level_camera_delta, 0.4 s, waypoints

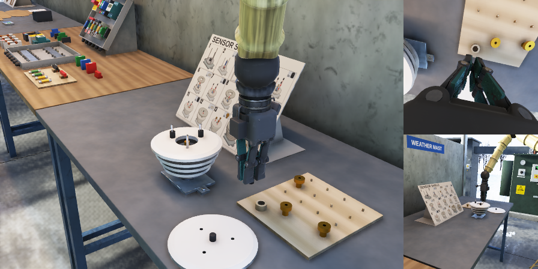R 106 448 750, 1 100 -1, 51 -1 -86, 7. Camera 555, 0 43 90, 100 0 0

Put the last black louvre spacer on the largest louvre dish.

R393426581497500499493
